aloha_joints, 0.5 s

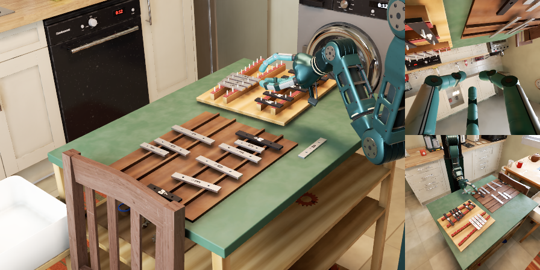R joints 3 3 134 8 -88 -71, 519 98 156, 68 68 -29, -36 65 67, 30, tips 0 -23 152, 20 12 153, -20 12 153. Torso joints 646. Base. Camera -758 879 802, 80 -36 -48, -43 -90 -5
[0.049, 0.053, 2.340, 0.138, -1.538, -1.245, 0.20, 0.000, -0.023, 0.152, 0.020, 0.012, 0.153, -0.020, 0.012, 0.153, 0.646, 0.000, 0.000, 0.000]

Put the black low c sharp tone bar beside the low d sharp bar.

[-0.149, 0.041, 2.406, -0.116, -1.440, -2.056, 0.21, 0.000, -0.023, 0.152, 0.020, 0.012, 0.153, -0.021, 0.012, 0.153, 0.646, 0.000, 0.000, 0.000]
